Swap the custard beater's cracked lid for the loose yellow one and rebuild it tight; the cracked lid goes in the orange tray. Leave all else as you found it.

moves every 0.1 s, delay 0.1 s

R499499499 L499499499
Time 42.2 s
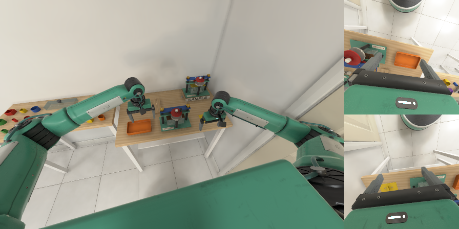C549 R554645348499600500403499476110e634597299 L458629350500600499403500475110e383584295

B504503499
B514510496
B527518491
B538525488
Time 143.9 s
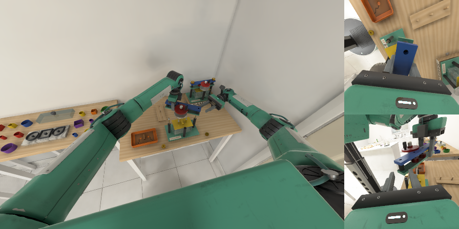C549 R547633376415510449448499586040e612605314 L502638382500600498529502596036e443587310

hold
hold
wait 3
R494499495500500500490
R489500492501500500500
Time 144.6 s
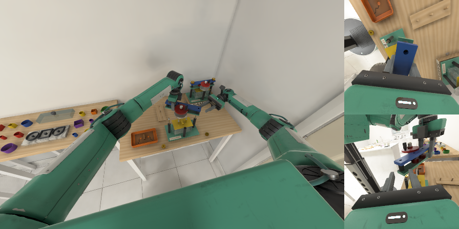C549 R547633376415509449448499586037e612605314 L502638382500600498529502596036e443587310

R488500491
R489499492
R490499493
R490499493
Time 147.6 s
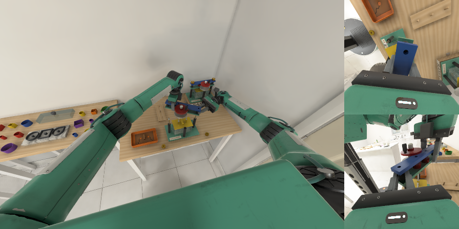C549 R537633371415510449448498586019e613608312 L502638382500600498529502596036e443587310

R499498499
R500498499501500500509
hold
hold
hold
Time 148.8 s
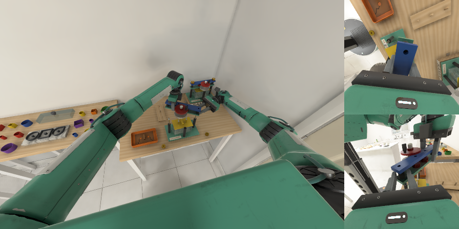C549 R539633372415510449448498586028e612607312 L502638382499600498529502596036e443587310

R510499504
R510498504
R509498504
R507498503
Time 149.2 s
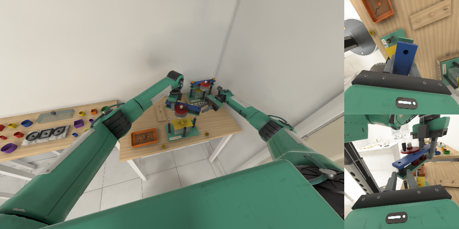C549 R543633375415510449448498586028e612606314 L502638382499600498529502596036e443587310

R504498501
hold
hold
hold
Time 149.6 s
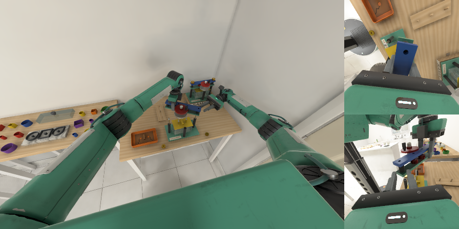C549 R545633376415510449448498586028e611606315 L502638382499600498529502596036e443587310

hold
R499492498500500500488
R499485497e504494502
R499480496e506492501
R499480496499501500500
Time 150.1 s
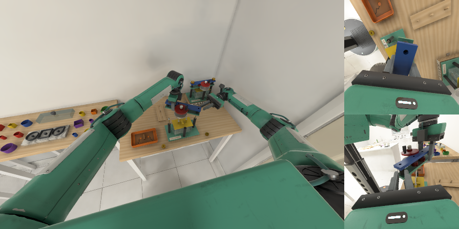C549 R545629376415510449448498586016e612604314 L502638382499600498529502596036e443587310

R495482495499501501500
R492486493
R488491491
R486496491
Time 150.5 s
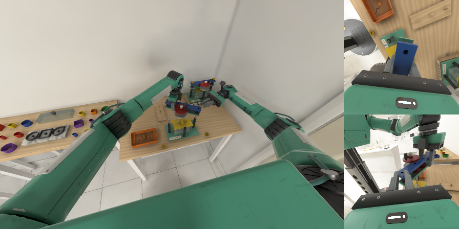C549 R543623374414509449449498586016e616603313 L502638382499600498529502596036e443587310

R487499491
R489500492
R493502494
R496503496 L500497498
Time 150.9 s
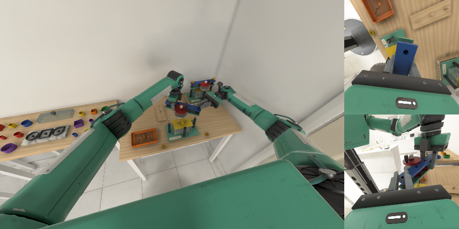C549 R538623372414509449449498586016e617604312 L502638382499600498529502596036e443587310

L500497498500500498500
R498500498 L499497498499500497500
hold
L499496498499500497500
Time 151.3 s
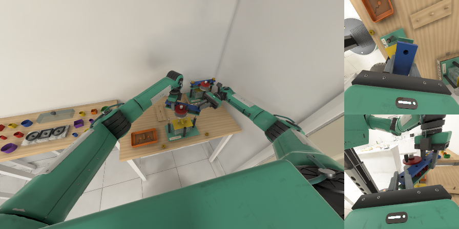C549 R538624371414508449449498586016e616604311 L502638382500600498529502596036e443587310

L500496498499500497500
L500497498499500497500
L500497498499500497500
L499496498499500497500
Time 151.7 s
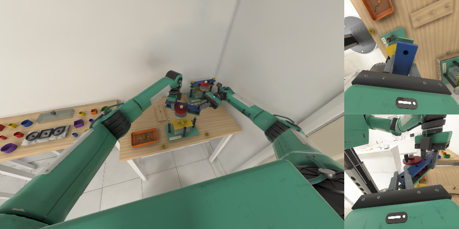C549 R538624371414508449449498586016e616604311 L502638382503600497529502596036e443587310

L499496498499500497500
L499497498499500497500
hold
hold
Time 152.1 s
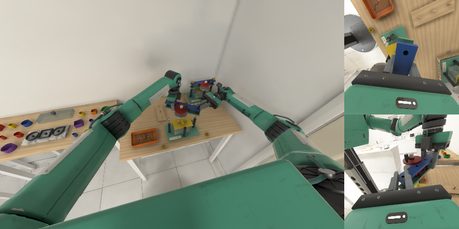C549 R538624371414508449449498586016e616604311 L502638382505600496529502596036e442588310

hold
R501495500500499500500
R502493504
R503494509500499500500
R504498513500498499500
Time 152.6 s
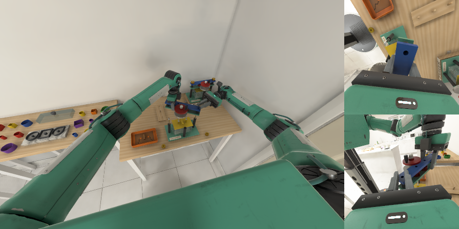C549 R539623373415508449448498586016e615604312 L502638382506600496529502596036e442588310

R503501517500497499500
R500502518500497499500
R493503515500498499500
R486505511500498499500
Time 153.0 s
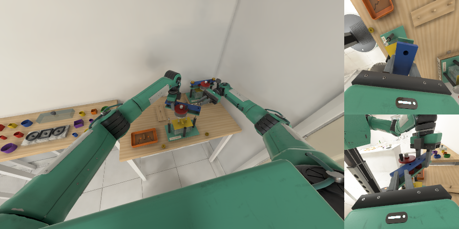C549 R540624381417509445445500583016e607603319 L502638382506600496529502596036e442588309

R479507508500498500500
R475508507500497501500
R472509507
R472509507500498500500
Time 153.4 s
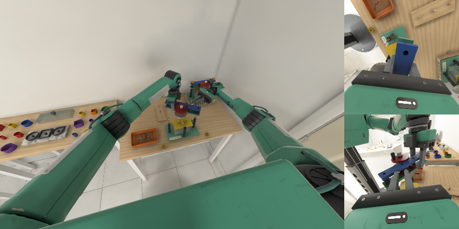C549 R531628385419508442442499581016e596603326 L502638382506600496529502596036e442588310

R474509506500498500500
R477507505500498500500
R483505503
R488502501501499500500
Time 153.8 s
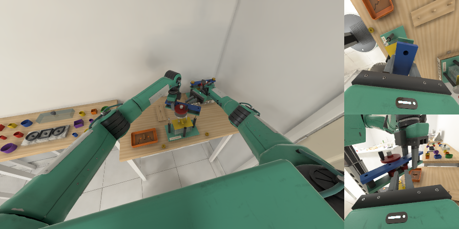C549 R521632389421508440440500580016e581602331 L502638382506600496529502596036e442588309

R494500498
hold
hold
hold
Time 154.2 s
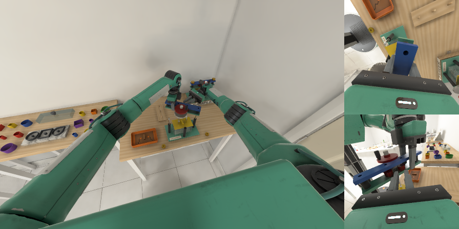C549 R519633389421508439439499579016e576601333 L503638382506600496529502596036e442588309

hold
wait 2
R499497496
R498497494
hold
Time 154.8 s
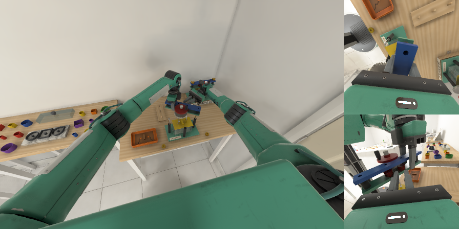C549 R519633389421508439439499579016e576601333 L502638382506600496529502596036e442588309

hold
hold
hold
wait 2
R495498493
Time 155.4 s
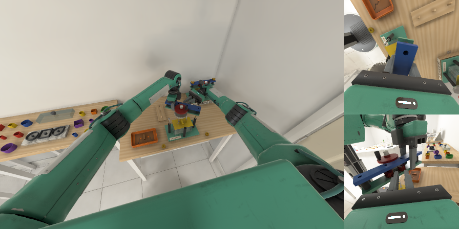C549 R519633389421508439439499579016e577602332 L502638382506600496529502596036e442588309

R491499489
R489499488500501501500
R489499489
R489498490
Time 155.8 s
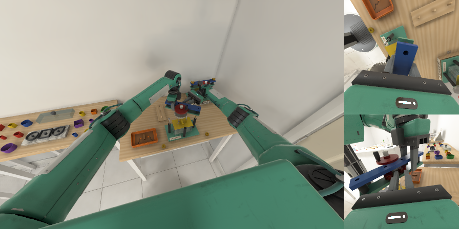C549 R516633386421508440439499580016e581604330 L502638382506600496529502596036e442588309

R490498491
R493498492
R495498494
R496499496
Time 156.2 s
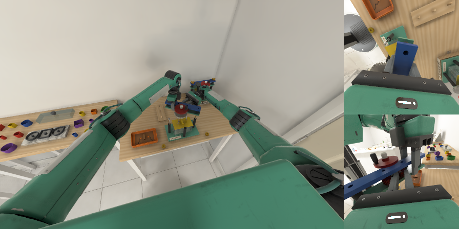C549 R512633383420507440440499580016e583607328 L502638382506600496529502596036e442588309

R495498497
R495498497
R496498497
R496499497
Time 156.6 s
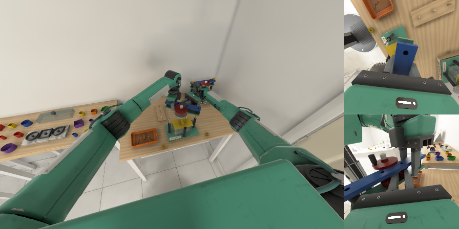C549 R511632383420507440440499580017e583607328 L502638382506600496529502596036e442588309

R496499497501500500497
hold
hold
R499498498
